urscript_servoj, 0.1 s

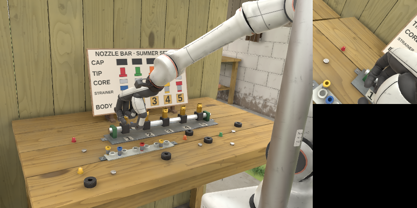R joints -37 -2 124 -13 20 11, 487 345 92, 3 8 -100, 87 49 6, 11, tips 24 43 154, 25 90 156, 9 62 105, -14 57 94, -30 56 84. Torso joints 426. Base. Camera -432 534 467, 91 -29 -29, -29 -96 5
servoj([-0.6490, -0.0298, 2.1704, -0.2269, 0.3409, 0.1850])
rq_move(234)
set_thumb([0.024, 0.043, 0.154])
set_index([0.025, 0.090, 0.156])
set_middle([0.009, 0.062, 0.105])
set_ring([-0.014, 0.057, 0.094])
set_little([-0.030, 0.056, 0.084])
set_torso([0.426])
set_base([0.000, 0.000, 0.0000])

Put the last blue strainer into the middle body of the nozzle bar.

servoj([-0.7433, -0.0325, 2.1912, -0.5666, 0.3737, 0.5743])
rq_move(233)
set_index([0.024, 0.091, 0.156])
set_ring([-0.014, 0.057, 0.093])
set_base([0.000, 0.000, 0.0001])
